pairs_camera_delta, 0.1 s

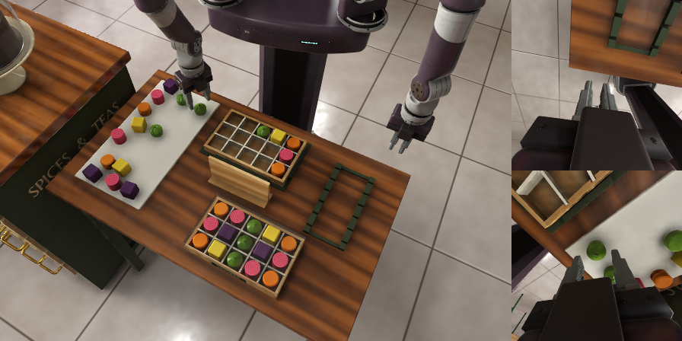R -175 -215 1156, 0 52 85, -80 51 -31, 50. L 380 -67 1012, 0 53 85, -88 -41 25, 16. Base. Camera 939, 0 -52 -85

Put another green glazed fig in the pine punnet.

R: position x=+0 y=+0 z=+2 | L: position x=+0 y=+0 z=+0 | base forward=+0 left=+0 turn_left=+0.0
